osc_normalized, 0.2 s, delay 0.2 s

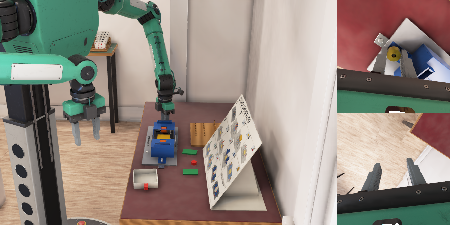R 416 -293 331, 1 1 -100, 41 91 1, 50. L 276 447 29, 0 0 -100, 80 -61 0, 25. Base. Camera 1129 -1153 902, -42 81 -41, 89 46 0

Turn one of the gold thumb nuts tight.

[0.000, 0.000, 0.000, 0.000, 0.000, 0.000, 0.09, 0.001, 0.002, 0.000, 0.001, 0.000, -0.064, 0.76, 0.000, 0.000, 0.000]
